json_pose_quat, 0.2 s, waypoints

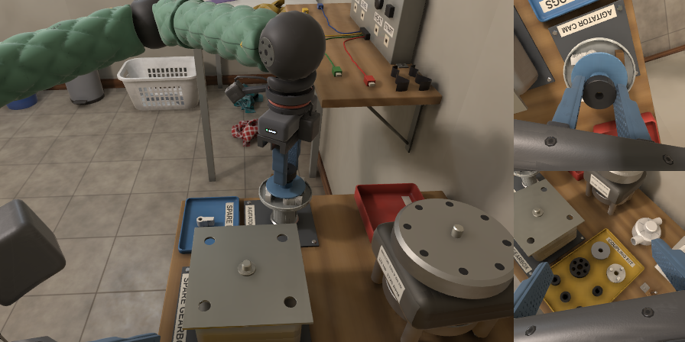R 663 -169 254, 58 51 -64, 80 -49 34, 110. L 747 221 119, -1 0 -100, 50 86 0, 33. Camera 701 -277 502, 0 79 -61, 100 -1 -2
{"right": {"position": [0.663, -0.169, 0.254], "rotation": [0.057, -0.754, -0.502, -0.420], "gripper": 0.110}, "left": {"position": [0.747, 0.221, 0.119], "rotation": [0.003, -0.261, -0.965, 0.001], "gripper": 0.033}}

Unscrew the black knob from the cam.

{"right": {"position": [0.663, -0.169, 0.253]}, "left": {"rotation": [0.003, -0.038, -0.999, 0.002], "gripper": 0.023}}
